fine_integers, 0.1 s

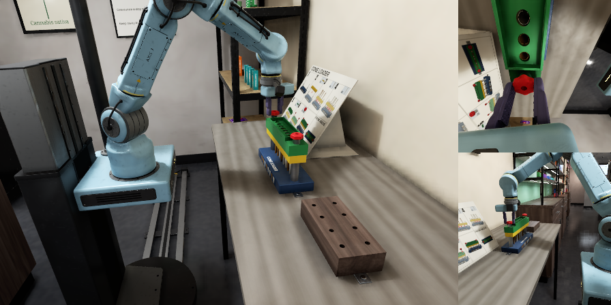R 535 -10 170, 0 -1 -100, -97 -25 1, 30. Base. Camera 295 -897 428, 10 91 -40, 99 -12 -4
53476,-985,17048,24732,-19178,68,3019,0,0,0

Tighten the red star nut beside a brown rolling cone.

53584,-355,17148,19716,-24384,183,0,-3,17,0
